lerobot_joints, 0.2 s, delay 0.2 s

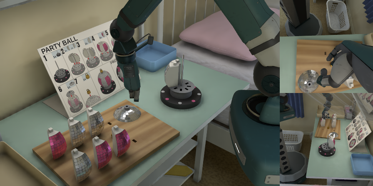R joints 31 33 108 45 -125, 427 -261 192, -3 -55 -83, -12 83 -55, 16, tips 17 25 106, 17 69 108, 6 44 75. Torso joints 691. Base. Camera 351 735 833, 5 -84 -55, -100 -5 -1
{"j1.pos": 30.9, "j2.pos": 32.9, "j3.pos": 108.1, "j4.pos": 45.5, "j5.pos": -125.5, "grip.pos": 16, "thumb_x.pos": 16.8, "thumb_y.pos": 25.4, "thumb_z.pos": 106.0, "index_x.pos": 17.0, "index_y.pos": 68.8, "index_z.pos": 107.6, "middle_x.pos": 6.1, "middle_y.pos": 43.6, "middle_z.pos": 74.8, "t1.pos": 690.6, "forward.pos": 0.0, "left.pos": 0.0, "turn_left.pos": 0.0}

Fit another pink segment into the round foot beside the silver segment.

{"j1.pos": 18.0, "j2.pos": 35.0, "j3.pos": 108.1, "j4.pos": 45.7, "j5.pos": -147.1, "grip.pos": 17, "thumb_x.pos": 16.9, "thumb_y.pos": 25.1, "thumb_z.pos": 106.0, "index_x.pos": 16.7, "index_y.pos": 68.8, "index_z.pos": 107.4, "middle_x.pos": 6.1, "middle_y.pos": 43.6, "middle_z.pos": 74.9, "t1.pos": 690.5, "forward.pos": 0.0, "left.pos": 0.0, "turn_left.pos": 0.0}
